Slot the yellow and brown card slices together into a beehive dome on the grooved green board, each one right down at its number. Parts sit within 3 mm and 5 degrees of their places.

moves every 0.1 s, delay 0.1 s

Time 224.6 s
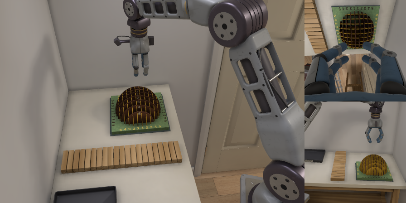C540 R491651480499600504487495599038t518473647i518527647m482527646r482473646e554572409

R515485483
R511490488
R506496494
hold
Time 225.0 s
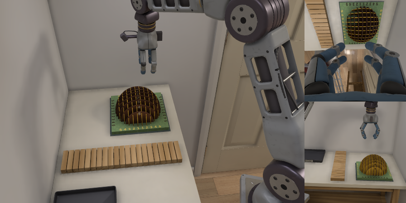C540 R498644473499600505487495599045t518469647i518531647m482531646r482470646e561565402

hold
hold
hold
hold
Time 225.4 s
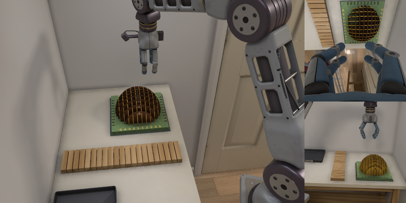C540 R498644472499600504487496599045t518469647i518531647m482531646r482469646e561565401

hold
hold
hold
hold
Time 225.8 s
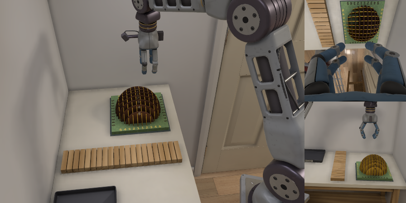C540 R498644473500600504487496599045t518469647i518531647m482531646r482469646e561565401

done
